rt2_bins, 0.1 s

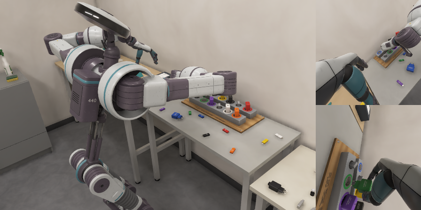R 770 96 147, 58 -54 -60, 69 72 2, 22, tips 22 29 153, 23 87 154, 9 55 78. L 535 398 324, 0 0 -100, -97 26 0, 119, tips 22 14 152, 30 -130 154, 6 -130 154. Base. Camera -432 -1093 1008, 49 72 -50, 79 -61 -9

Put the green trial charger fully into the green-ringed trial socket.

0 128 128 125 128 128 128 241 128 128 128 128 128 128 128 128 128 128 128 128 128 128 128 0 128 128 128 128 128 128 128 128 128 128 128 128
